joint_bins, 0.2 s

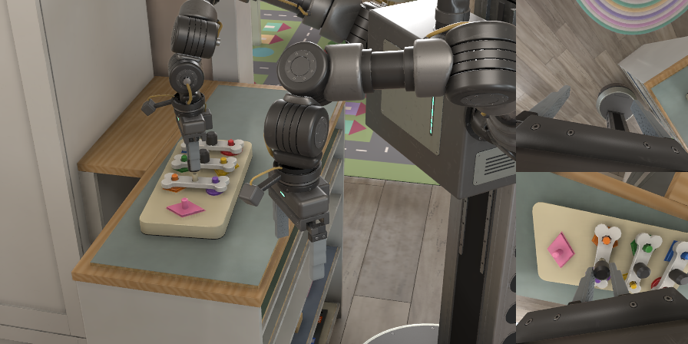R joints 118 33 -121 109 -68 17 -7, 507 -259 107, 0 0 -100, -17 -99 0, 27. L joints 137 31 -132 92 -75 39 141, 541 331 259, 0 0 -100, 0 -100 0, 110. Torso joints 637. Base. Camera 1001 1292 1024, -33 -80 -51, -91 40 -4

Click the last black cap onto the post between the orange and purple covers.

126 128 128 128 129 126 128 39 128 128 128 128 128 128 128 255 128 128 128 128
